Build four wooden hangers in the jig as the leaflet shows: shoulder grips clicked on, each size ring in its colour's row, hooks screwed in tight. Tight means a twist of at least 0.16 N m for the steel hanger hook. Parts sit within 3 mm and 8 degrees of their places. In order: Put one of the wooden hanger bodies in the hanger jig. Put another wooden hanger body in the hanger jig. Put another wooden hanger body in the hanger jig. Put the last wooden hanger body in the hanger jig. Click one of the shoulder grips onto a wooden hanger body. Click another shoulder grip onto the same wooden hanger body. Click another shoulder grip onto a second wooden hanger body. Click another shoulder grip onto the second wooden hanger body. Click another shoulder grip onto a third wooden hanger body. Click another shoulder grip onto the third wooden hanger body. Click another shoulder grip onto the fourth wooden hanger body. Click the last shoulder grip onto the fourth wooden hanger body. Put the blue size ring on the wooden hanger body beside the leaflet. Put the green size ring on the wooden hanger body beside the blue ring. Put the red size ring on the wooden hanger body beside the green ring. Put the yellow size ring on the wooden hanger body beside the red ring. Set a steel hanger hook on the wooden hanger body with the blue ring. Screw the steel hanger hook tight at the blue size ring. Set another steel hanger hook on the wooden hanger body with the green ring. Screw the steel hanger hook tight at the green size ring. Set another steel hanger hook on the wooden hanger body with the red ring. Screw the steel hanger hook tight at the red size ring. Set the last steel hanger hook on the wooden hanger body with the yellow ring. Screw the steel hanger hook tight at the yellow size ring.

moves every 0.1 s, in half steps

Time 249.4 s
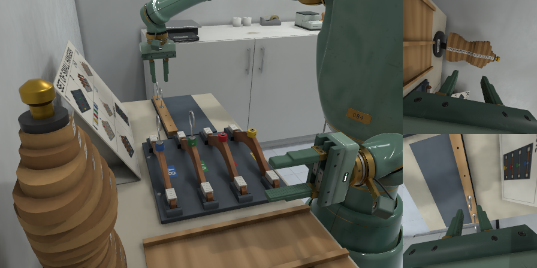C529 R462593508500600500404500472030e523516541 L523575345404500473500400501052e641569330

R497518503
hold
R502502499
hold
hold
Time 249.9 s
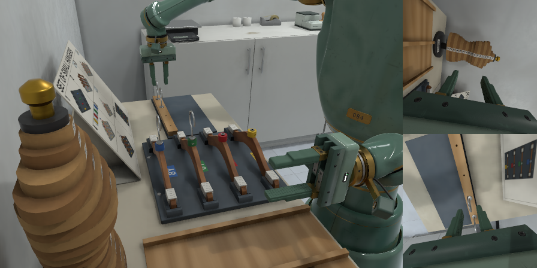C529 R462595508500600500404500472030e522516541 L523575345404500473500400501052e641569330

hold
R502510499
R501524497498500501500
R501540497
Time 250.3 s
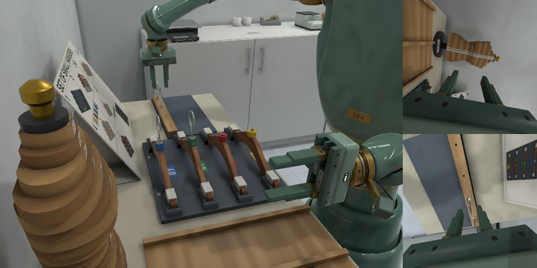C529 R462599508500600500404500472030e522517540 L523575345404500473500400501052e641569330

R503552497
R503552497
R503544501
R500530500
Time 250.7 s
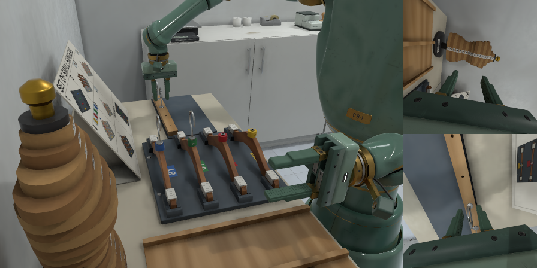C529 R462610507500600500404500472030e519520537 L523575345404500473500400501052e641569330

R500516500
R502508499
hold
hold
R501498502500500500470
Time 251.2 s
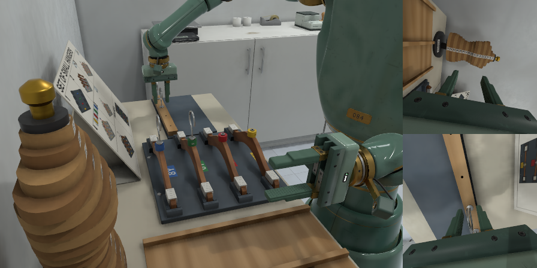C529 R462612507500600500404499472030e518521537 L523575345404500473500400501052e641569330

hold
hold
hold
hold
hold
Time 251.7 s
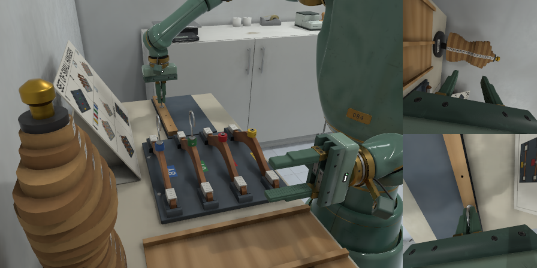C529 R462612508500600500404500472003e518521537 L523575345404500473500400501052e641569330

R500490500
R501478497
R509468487500502500500
R518462472
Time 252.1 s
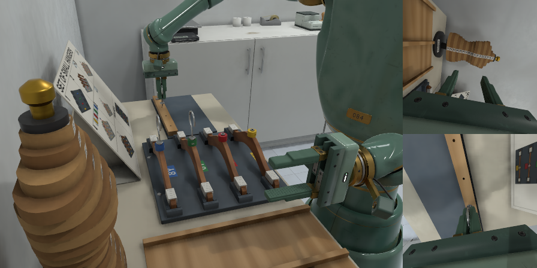C529 R463607506499600500404499472003e520519538 L523575345404500473500400501052e641569330

R533462443500502500500
R549466416500504500500
R556468402500504500500
R559468398499504498500
